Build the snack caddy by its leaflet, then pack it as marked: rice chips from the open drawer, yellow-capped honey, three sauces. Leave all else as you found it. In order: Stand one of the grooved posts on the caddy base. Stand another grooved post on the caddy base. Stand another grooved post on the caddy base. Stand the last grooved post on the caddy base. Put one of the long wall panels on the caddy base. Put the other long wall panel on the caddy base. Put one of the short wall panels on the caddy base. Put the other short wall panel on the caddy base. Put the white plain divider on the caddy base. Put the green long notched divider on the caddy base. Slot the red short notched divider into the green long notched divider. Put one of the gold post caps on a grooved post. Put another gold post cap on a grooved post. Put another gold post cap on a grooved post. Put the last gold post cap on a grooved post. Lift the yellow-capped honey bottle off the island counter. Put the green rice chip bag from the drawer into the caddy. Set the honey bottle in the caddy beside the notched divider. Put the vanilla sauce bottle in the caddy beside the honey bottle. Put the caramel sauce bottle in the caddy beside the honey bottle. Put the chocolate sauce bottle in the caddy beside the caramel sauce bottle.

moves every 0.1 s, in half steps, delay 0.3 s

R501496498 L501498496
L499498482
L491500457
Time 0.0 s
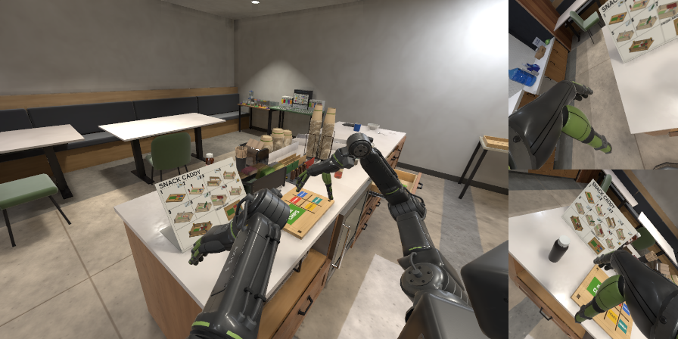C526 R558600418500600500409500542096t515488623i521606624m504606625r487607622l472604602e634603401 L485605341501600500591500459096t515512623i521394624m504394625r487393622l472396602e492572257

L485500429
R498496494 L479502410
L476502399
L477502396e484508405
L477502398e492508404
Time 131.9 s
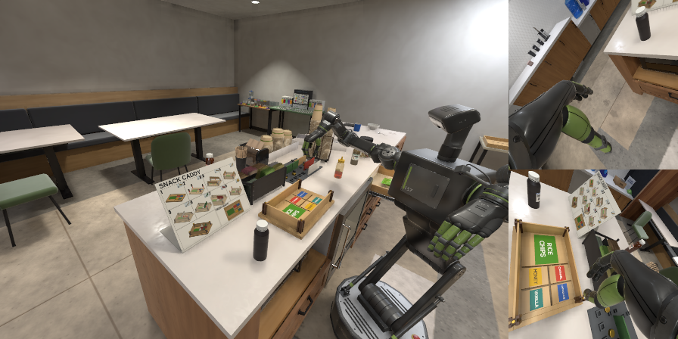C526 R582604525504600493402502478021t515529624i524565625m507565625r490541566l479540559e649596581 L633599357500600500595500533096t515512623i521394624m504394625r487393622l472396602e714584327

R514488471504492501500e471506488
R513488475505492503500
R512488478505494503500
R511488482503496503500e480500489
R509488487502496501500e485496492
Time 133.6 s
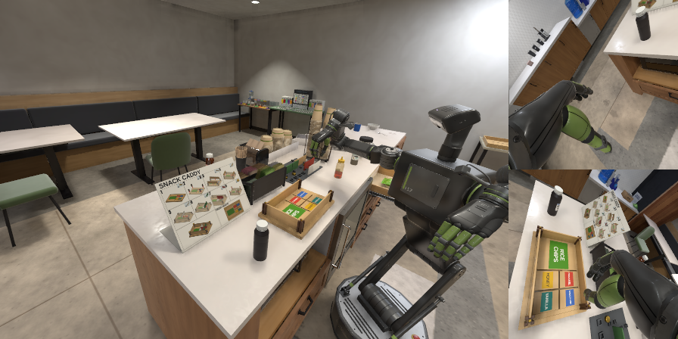C526 R588599512500600500405500468021t515529624i524565625m507565625r490541566l479540559e635599574 L633599357500600500595500533096t515512623i521394624m504394625r487393622l472396602e714584327

R498532438
R501522454501498502500
R502512472
R503508482500500500500
hold
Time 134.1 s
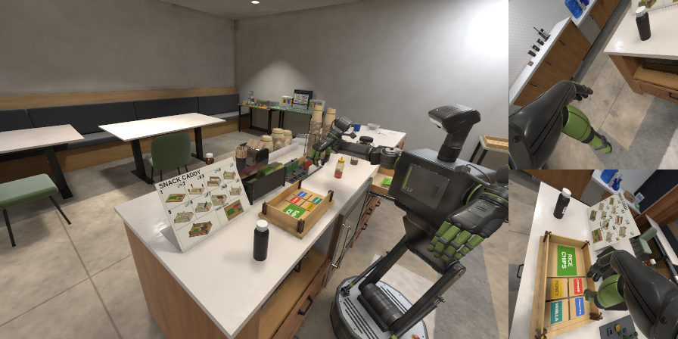C526 R586607497500600500405500467021t515529624i524565625m507565625r490541566l479540559e626603566 L633600357500600500595500533096t515512623i521394624m504394625r487393622l472396602e714584327

hold
hold
B499500498
B498499492
R502498501 B496498483
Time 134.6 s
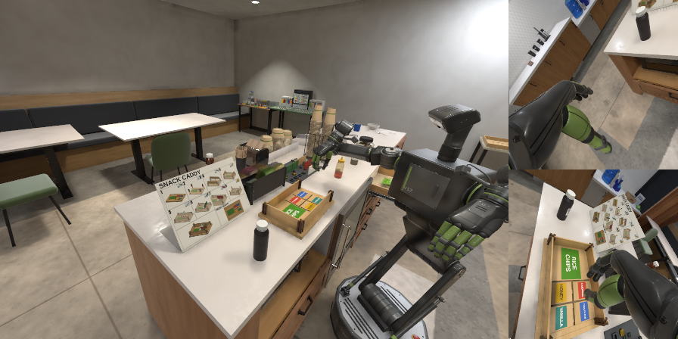C526 R587609494500600500406500467021t515529624i524565625m507565625r490541566l479540559e624604564 L633599357500600500595500533096t515512623i521394624m504394625r487393622l472396602e714584327

B493496472
B491495462
B489495453
B487494445
B485493438
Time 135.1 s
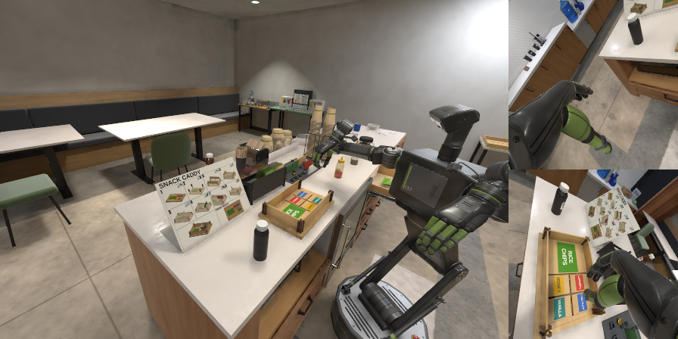C526 R593609508500600500403500477021t515529624i524565625m507565625r490541566l479540559e635604573 L626599367500600500597500523096t515512623i521394624m504394625r487393622l472396602e705584329

B483493432
B482492427
B481492424
B481492422
B481492421
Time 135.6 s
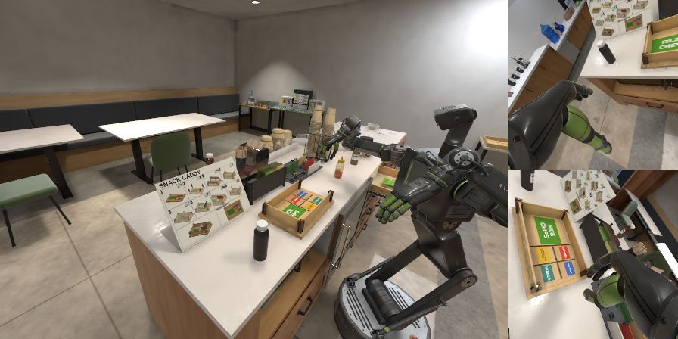C526 R617609542500600500400500502021t515529624i524565625m507565625r490541566l479540559e671604593 L613599397500600500600500498096t515512623i521394624m504394625r487393622l472396602e681584339

B481491421
B482492424
B483492428
B483493433
B485493439
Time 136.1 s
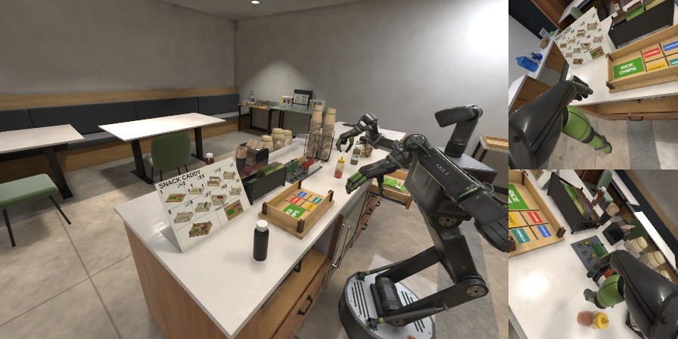C526 R650609570500600500404500528021t515529624i524565625m507565625r490541566l479540559e721604605 L607599432500600500596500471096t515512623i521394624m504394625r487393622l472396602e655584360

B487494446
B489495454
B491496463
B494497473
B496498483
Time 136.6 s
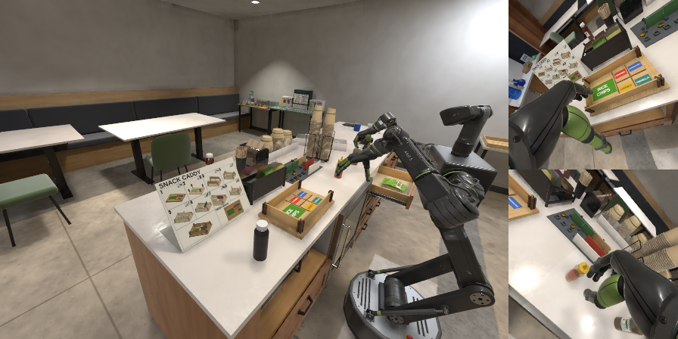C526 R684609587500600500413500550021t515529624i524565625m507565625r490541566l479540559e759604604 L611599462500600500586500450096t515512623i521394624m504394625r487393622l472396602e641583380

B498499492
B501499493
B504497486
B506494475
B508492464
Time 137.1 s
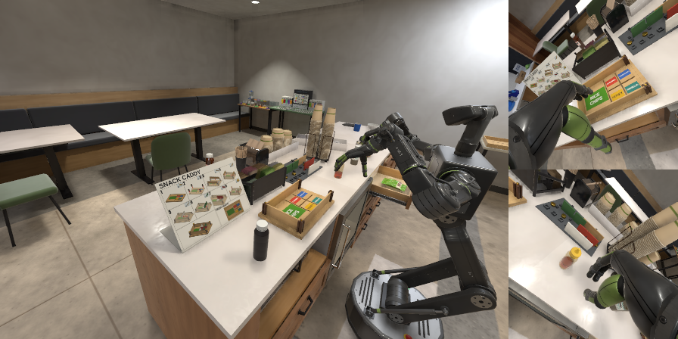C526 R692609589500600500416500554021t515529624i524565625m507565625r490541566l479540559e770604602 L612599468500600500584500445096t515512623i521394624m504394625r487393622l472396602e637584386

B509490454
B511488446
B513486439
B514484432
B514483427
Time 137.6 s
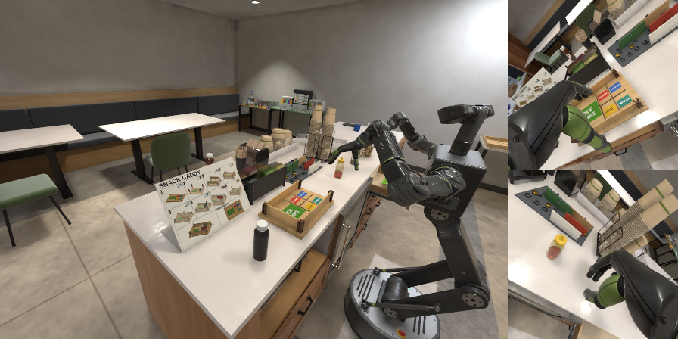C526 R708609601500600500425500566021t515529624i524565625m507565625r490541566l479540559e787604603 L611600493500600500575500434096t515512623i521394624m504394625r487393622l472396602e625584408

B515483424
B516483422
B516482421
B516482422
B515483425
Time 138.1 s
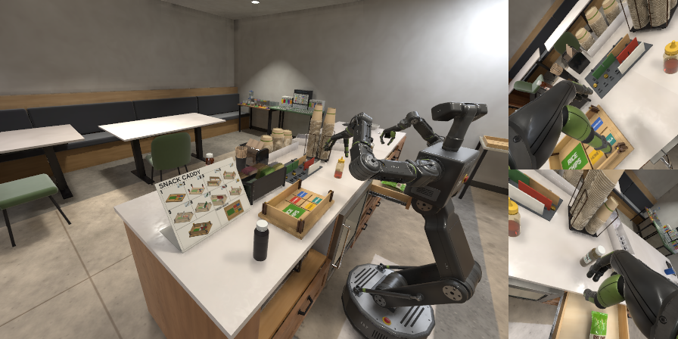C526 R748609618500600500449500586021t515529624i524565625m507565625r490541566l479540559e820604596 L623599545500600500551500414096t515512623i521394624m504394625r487393622l472396602e611584454

B514484429
B513485435
B512487441
B511489449
B509491458
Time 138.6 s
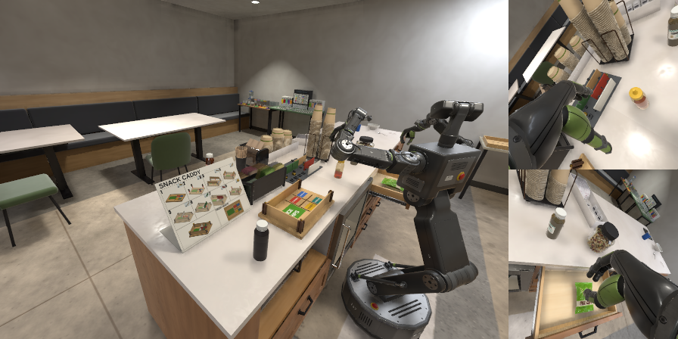C526 R783609622500600500471500596021t515529624i524565625m507565625r490541566l479540559e851604581 L644599582500600500528500404096t515512623i521394624m504394625r487393622l472396602e610583502

B506493468
B504495478
B503498489
hold
hold
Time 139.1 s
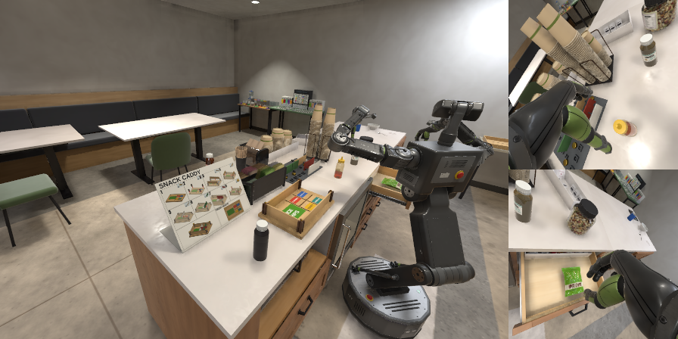C526 R804609620500600500486500599021t515529624i524565625m507565625r490541566l479540559e865604570 L661599601500600500513500401096t515512623i521394624m504394625r487393622l472396602e615583527

hold
hold
hold
hold
hold
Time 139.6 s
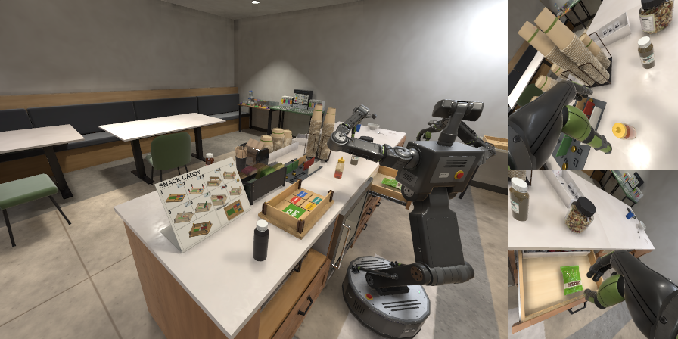C526 R804609620500600500486500599021t515529624i524565625m507565625r490541566l479540559e865604570 L660599601500600500513500401096t515512623i521394624m504394625r487393622l472396602e615584528

Li501500500r500511501l500502501
Li502500500m501500500r500542494l502524507
Lm502500500r502564467l506554496
Li502500500r503553448l507562468
Lr502525453l504539454
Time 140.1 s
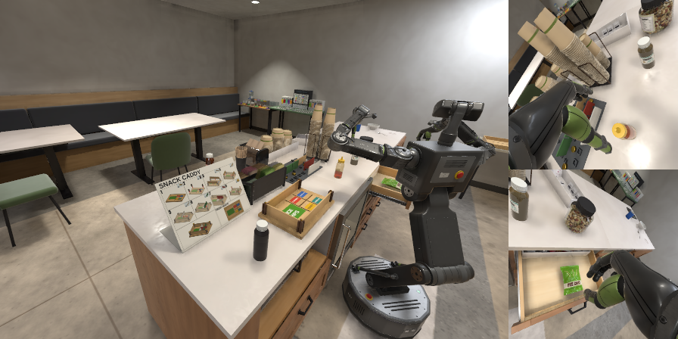C526 R804609620500600500486500599021t515529624i524565625m507565625r490541566l479540559e865604570 L660599602500600500513500401096t515512623i522395624m504394625r487408622l472401605e615584528

Ll501512464
Ll501500483
Lt500499500i500501500m500501500r500500497l501500495
L488506508500496500500t500488501i500515501m500512500l501500497
L467516523502488501500l500500498
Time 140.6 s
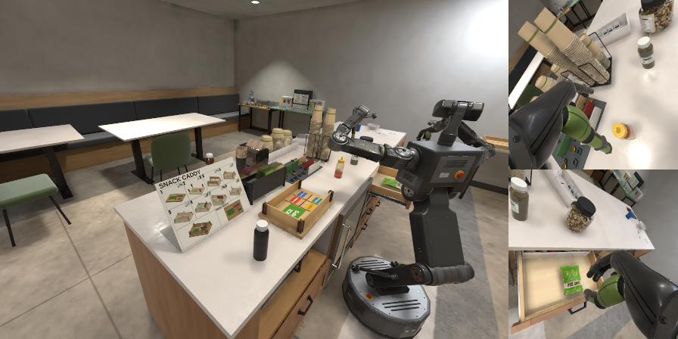C526 R804609620500600500486500599021t515529624i524565625m507565625r490541566l479540559e865604570 L660599602500600500513500401096t515512623i524395624m506394625r490460568l478461562e615584528

L445528540502482501500t500486501i500513500m500512500
L430536551504476501500t500488500i500511500m500512500
L423542557504472501500t500487500i500512500m500512500
L419542558505472503500t500487500i500512500m500512500
L422542559505472503500t500488500i500512500m500512500
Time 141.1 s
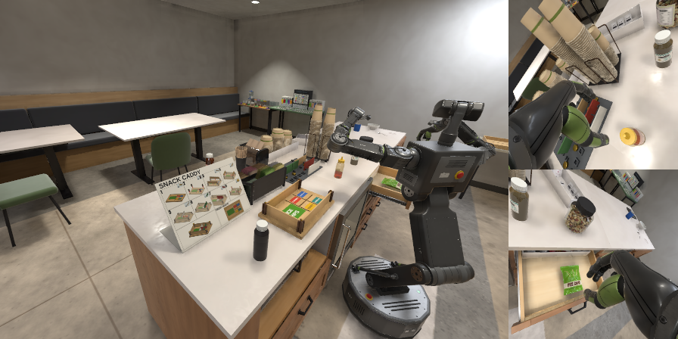C526 R804609620500600500486500599021t515529624i524565625m507565625r490541566l479540559e865604570 L649605610499600501526502403071t515496624i524412625m506409625r490460566l478461560e614586528

L422542559505472503500t500490500i500512500m500512500
L422544559505472503500t500491500i500512500m500512500
L420542560506472505500t500491500i500505500m500512500e510506533
L422542561506472505500t500490500i500505500m501505500e514502540
L422542561505472503500t500497500i500503500m501505500
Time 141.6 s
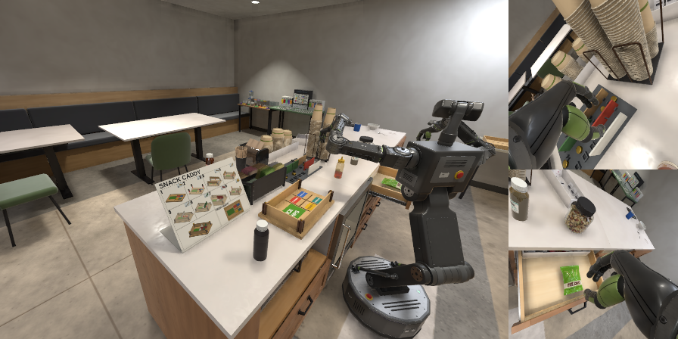C526 R804609620500600500486500599021t515529624i524565625m507565625r490541566l479540559e865604570 L627618626497600504550505414035t515479624i524432626m506428625r490460566l478461560e615590534

L422542559505472503500t500496500
L424544559505472503500t500497499i500502499m500504499
L439552548505476503500t501489497i499505498m499506498r500499498l501499498
L458564534505484503500t500497499i500502499m499502499r500499500l501500500
L476564518503492503500t500494499i499503500m500503499r500499498l500500498
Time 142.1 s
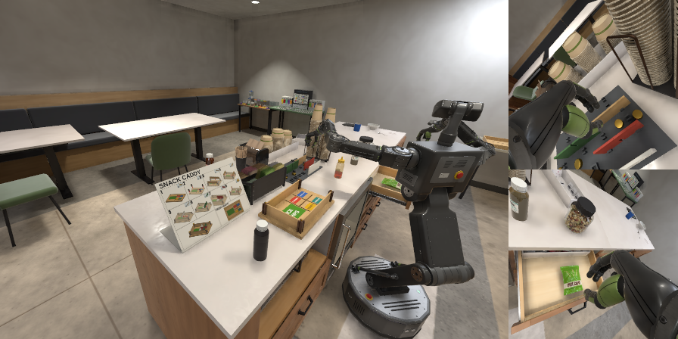C526 R804609620500600500486500599021t515529624i524565625m507565625r490541566l479540559e865604570 L605630643494600505571508430019t515471624i524437625m507437625r490460566l478461560e621592547

L493558504t499505501i500496501m500497501r500500501l500500501
L502544499t499504501i500497501l500500501e502510506
L501528498502500499500m500497501e501504504
L502510499t500502501
hold
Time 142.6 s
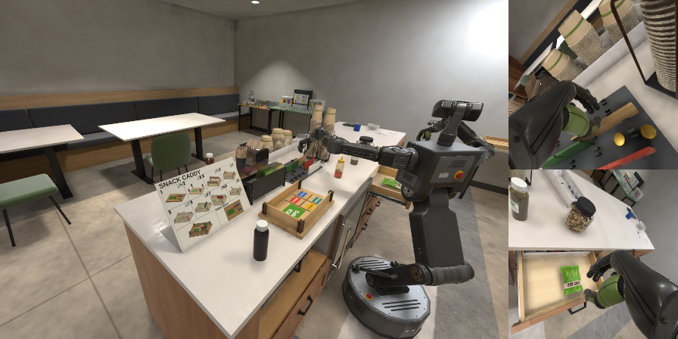C526 R804609620500600500486500599021t515529624i524565625m507565625r490541566l479540559e865604570 L598647648492599506576510436016t515468624i523437625m506438625r490460566l479461559e623598552

hold
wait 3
L503496497
hold
hold
L499500498
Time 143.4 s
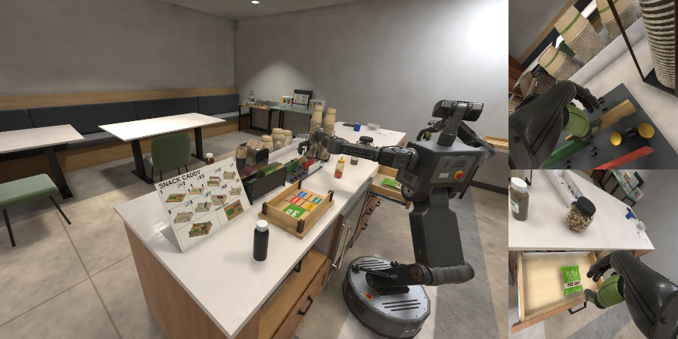C526 R804609620500600500486500599021t515529624i524565625m507565625r490541566l479540559e865604570 L599648648492599507576510436018t515470624i523437625m506437625r490460566l479461560e623598552

L496514495
L494532494500498500500
L494536495
L498530499
L501520498
L501512498
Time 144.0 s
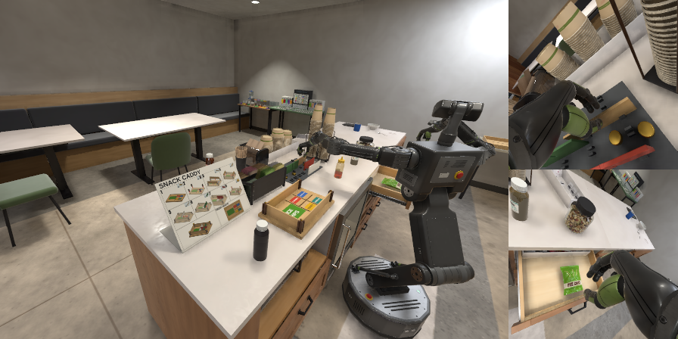C526 R804609620500600500486500599021t515529624i524565625m507565625r490541566l479540559e865604570 L598653647492599507577510437018t515470624i523437625m506437625r490460566l479461560e623601552

L501504498
hold
hold
hold
Lt500495500i500504500m500504500
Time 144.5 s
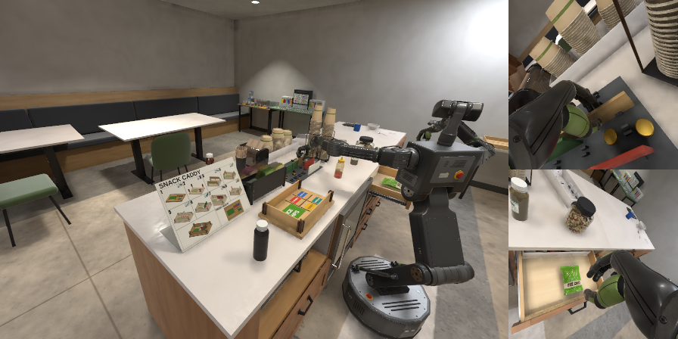C526 R804609620500600500486500599021t515529624i524565625m507565625r490541566l479540559e865604570 L598658648492599507577510436018t515470624i523437625m506437625r490460566l479461560e624602552

hold
Lt500495500i500505500m500505500
Lt500495500i500505500m500505500
Lt500495500i500505500m500505500
Lt500495500i500505500m500505500
Lt500500499i500505500m500500499
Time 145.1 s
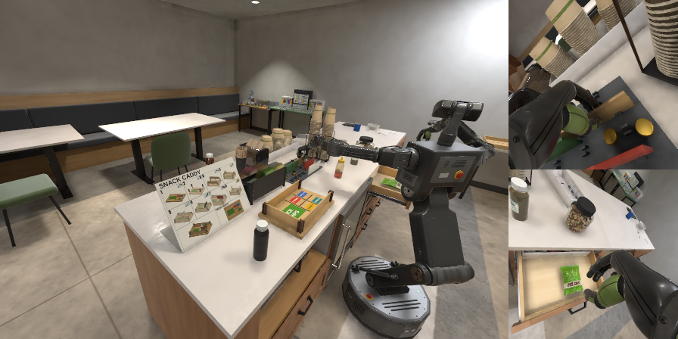C526 R804609620500600500486500599021t515529624i524565625m507565625r490541566l479540559e865604570 L598658648492599507577510436007t515464624i523442625m506442625r490460566l479461560e624602552

Lt501495498i500502499m500502499
Lt501488496i499504498m500504498r500500498l500500498
Lt502482494i498506497m499507497r500500497l501500497
Li498507497
Li498508497m499508496r500500497l501499497
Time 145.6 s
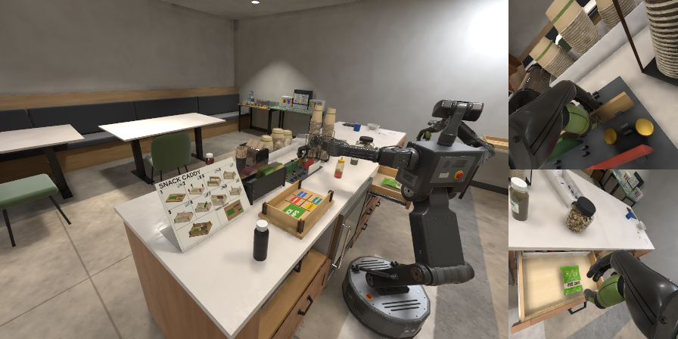C526 R804609620500600500486500599021t515529624i524565625m507565625r490541566l479540559e865604570 L598658648492599507577510437003t515462624i524445626m506445625r490460566l479461559e624602552

Lr500500497
Ll500500498
Lr500500497l500500498
hold
L501496498r500499497l500499498
